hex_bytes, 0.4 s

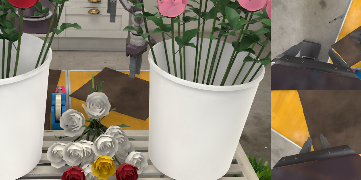R 64 847 1667, 0 100 0, -48 0 -88, 36. L -61 676 1914, 0 100 0, 15 0 -99, 110. Camera 1581, 4 49 87, 100 -8 0

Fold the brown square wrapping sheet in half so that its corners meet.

80D7B78528017FA82FABC800800800800800800000
